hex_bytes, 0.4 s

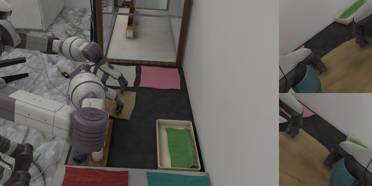R -120 899 1091, 1 100 0, 100 -1 5, 78, tips 22 9 153, 30 107 155, 6 107 154. L -106 899 1273, 0 100 0, -100 0 9, 80, tips 21 -8 153, 30 -108 155, 6 -109 154. Base. Camera 927, 3 58 81, 100 -5 0

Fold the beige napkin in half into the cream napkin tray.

7FA8157EE8008008007D080284D8017FF7BE8008017C78017F77B87EB8008008008A08027888007FF85680080186C801800800800
